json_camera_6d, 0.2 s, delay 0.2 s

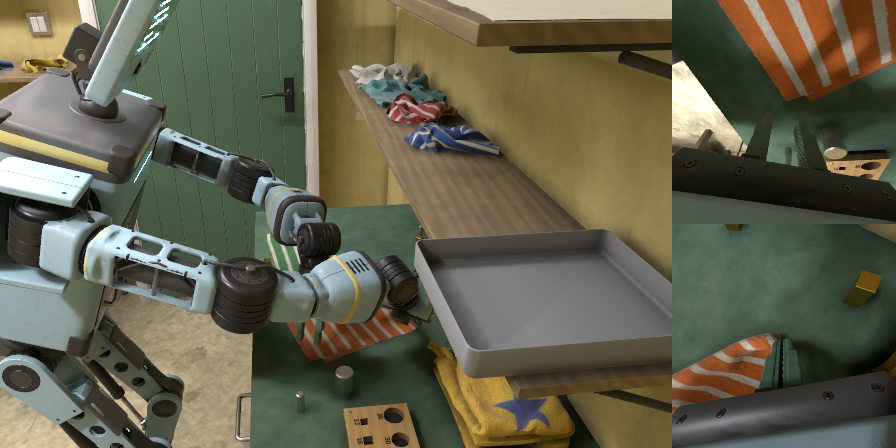R 181 209 1204, 33 50 80, 83 25 -50, 2. L -56 234 1130, -10 98 19, 94 16 -29, 28. Base. Camera 1600, 0 -88 -47
{"right": {"position": [0.181, 0.209, 1.204], "rotation": [0.448, -0.832, 0.327, 0.830, 0.251, -0.499], "gripper": 0.002}, "left": {"position": [-0.056, 0.234, 1.130], "rotation": [0.310, -0.151, 0.939, 0.945, 0.158, -0.287], "gripper": 0.028}, "base": [0.000, 0.000, 0.000]}

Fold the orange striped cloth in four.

{"right": {"position": [0.181, 0.209, 1.204], "rotation": [0.448, -0.832, 0.328, 0.830, 0.251, -0.498], "gripper": 0.003}, "left": {"position": [-0.052, 0.248, 1.147], "rotation": [0.351, -0.143, 0.925, 0.929, 0.178, -0.325], "gripper": 0.028}, "base": [0.000, 0.000, 0.000]}
